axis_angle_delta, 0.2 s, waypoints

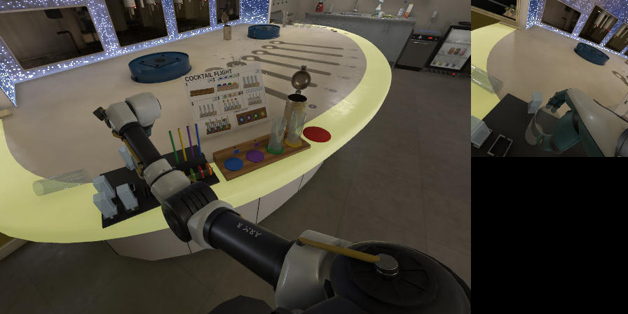R 714 -84 149, 3 26 -97, 99 -13 0, 53, tips 15 12 125, 24 80 125, 6 80 125, -10 41 59, -21 40 54. Base. Head -35 41. Camera 66 -51 595, 60 -43 -67, -58 -81 1

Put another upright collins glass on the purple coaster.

position: 0.0 -0.1 1.9; rotation: -0.09 -0.18 0.98 0.5; gripper: 3.9; thumb: 0.0 1.2 -0.1; index: -0.1 -0.6 -0.1; middle: 0.0 -0.6 -0.1; ring: 0.0 0.1 -0.2; little: 0.0 0.1 -0.1
base: 0.1 0.0 0.0
head: 0.1 0.0
